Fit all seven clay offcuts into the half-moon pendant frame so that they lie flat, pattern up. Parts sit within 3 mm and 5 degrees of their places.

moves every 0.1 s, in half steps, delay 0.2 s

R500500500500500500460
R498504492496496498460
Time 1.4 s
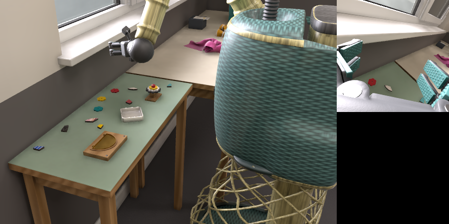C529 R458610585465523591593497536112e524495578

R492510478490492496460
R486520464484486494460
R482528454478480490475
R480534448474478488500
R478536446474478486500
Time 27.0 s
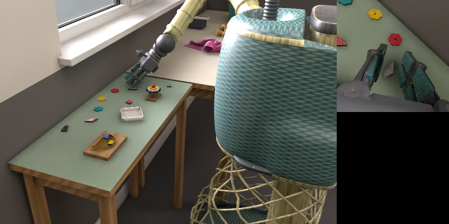C529 R460661611434573486480501598028e566546688

hold
hold
R500500500500500500487
hold
R500500498
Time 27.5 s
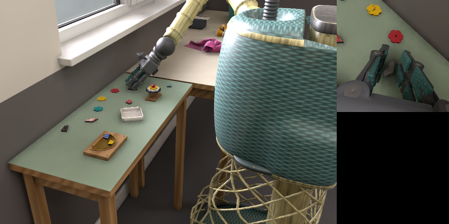C529 R460663611433573486480501598028e566549689

hold
hold
R500500500500500500496
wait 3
R500490498
R500480496
R498468484500498500500
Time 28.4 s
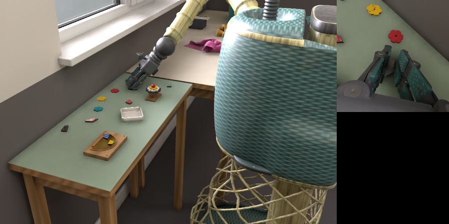C529 R460663611433573486480501598018e566549689

R496458468500496500500
R494458438500492500500
R492468410500488500500
R486480396500486500500
R484492392500486500500
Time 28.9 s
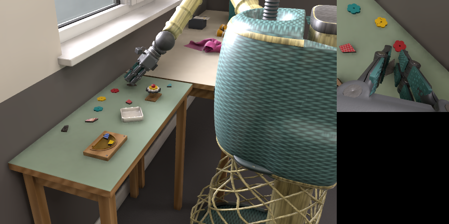C529 R460654604434573484477501597018e564540684

R486496392500486500500
R488496392498484500500
R492494392498484500500e422494450
R496494392498486502500e422492444
R494496392498486502500e422494440
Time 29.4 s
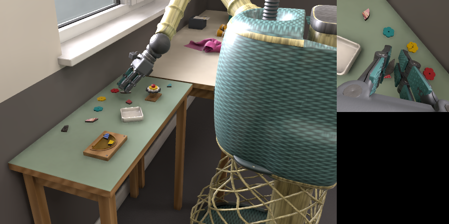C529 R456652575437574476464501593018e541535671

R492496392500484500500e426494436
R490496392500484500500e428494432
R490494392498486500500
R490494392498486500500
R490496392500484500500
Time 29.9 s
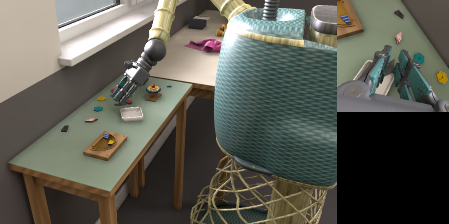C529 R454650545441574467452500588018e519532653

R490496392500484500500
R490494394498486500500
R490494394498486502500e454496416
R490496394500486502500e458494412
R490504394500486500500e456506414
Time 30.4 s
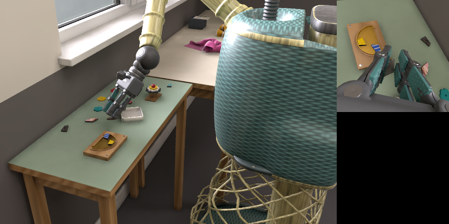C529 R452649515446574459440501580018e503530630

R490514400498486500500e456518422
R492526426498490500500
R496532454500492500500
R498524478
R498514494
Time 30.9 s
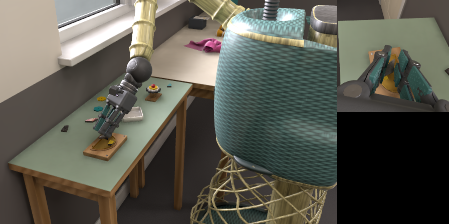C529 R449652488451574453431501573018e491532607

R498506500
hold
hold
hold
hold
hold
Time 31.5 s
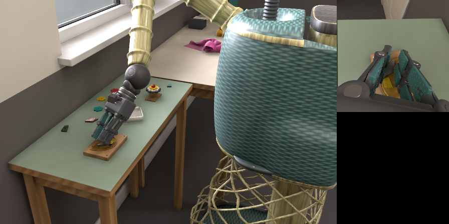C529 R449656485452574452430501571018e488536605

R502500500
R502500502
hold
R500500500
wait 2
R500504500
R500506500
R500508500
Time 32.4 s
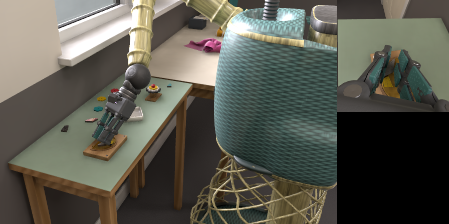C529 R449656485452574452430501571018e488536606

R502506500
R502504500
R500502502
R500504502
R500506500
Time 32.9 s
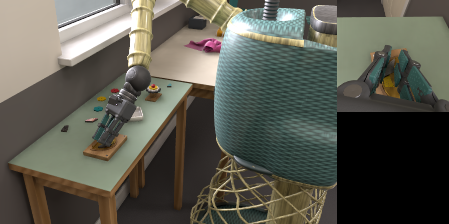C529 R449658485452574452430501571018e487538606

R502506498500498500500
R504504498500494500500
hold
R502500500498498500510
R500500500500498500504
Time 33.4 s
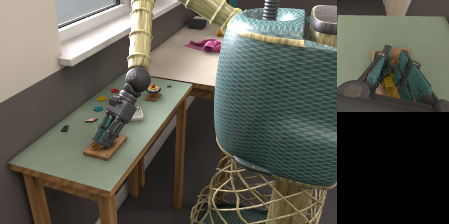C529 R450659485453573451428501569018e487539606

hold
hold
hold
R500500500
hold
hold
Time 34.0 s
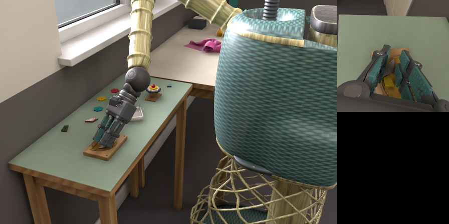C529 R450659485454573450427501569022e487540607

R500494500
R500484502500500500522
R502472514
R504464532500498500500
R508468564502494498500
R512478592504492496500
R512488602504490496500
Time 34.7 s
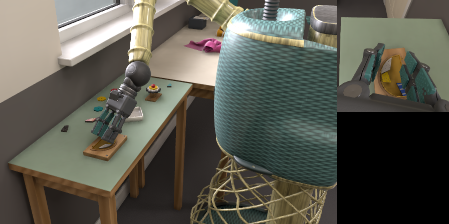C529 R450654489454573450427501568044e491534610

R512496604506490496500e564448546
R510502604506490496500e566446534
R512502604506490494500e564450528
R512502606506490494500e564452522
R510502606506490496500e562452514
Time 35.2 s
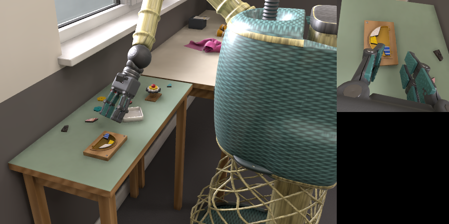C529 R453651516461577449421501561044e508521625

R512502604506490496500e558454504
R512502604508490496500
R512502606508490496500
R510504606506490496500
R510510606506492496500
